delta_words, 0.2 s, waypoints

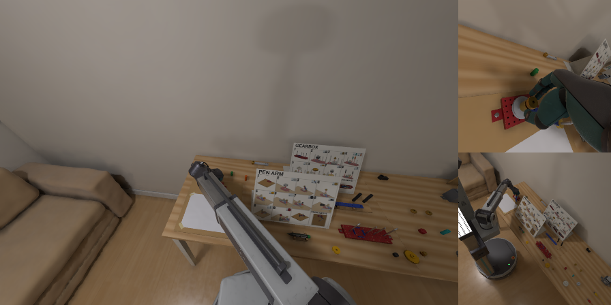R -84 799 591, 0 100 -1, 79 0 62, 30, tips 15 24 122, 24 70 122, 6 70 123, -8 28 68, -17 30 60. Base. Camera 872, 0 68 73, 100 0 0

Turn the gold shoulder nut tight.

R up 1 near 1 ccw 51 open 1t500500500i500501501r500502508l500501508 B500500500
